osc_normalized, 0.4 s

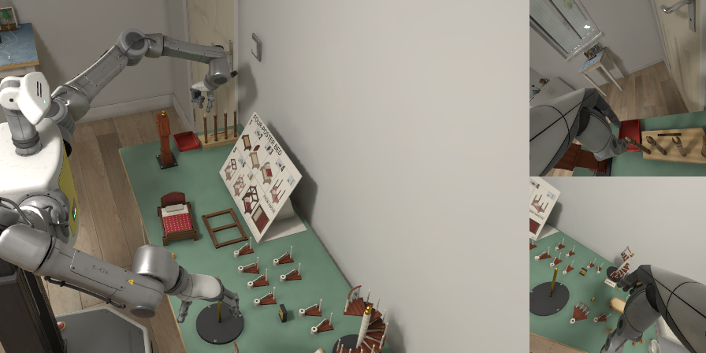R 439 -474 311, 0 0 -100, 100 0 0, 104, tips 9 -10 133, 25 112 135, 7 113 135, -11 113 131. L 613 600 201, 0 0 -100, 58 -81 0, 13, tips 15 -30 134, 16 -71 135, 7 -47 81, -11 -43 72. Base. Camera 346 -1270 1376, 21 75 -63, 97 -25 3

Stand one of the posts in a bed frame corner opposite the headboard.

[0.000, 0.000, 0.000, 0.000, 0.000, 0.000, -1.00, 0.000, 0.000, 0.000, 0.000, 0.000, 0.000, 0.000, 0.000, 0.000, 0.000, 0.000, 0.000, -0.007, -0.009, -0.027, 0.000, 0.000, 0.000, 0.76, 0.000, 0.000, 0.000, 0.000, 0.000, 0.000, 0.000, 0.000, 0.000, 0.000, 0.000, 0.000, 0.000, 0.000, 0.000]
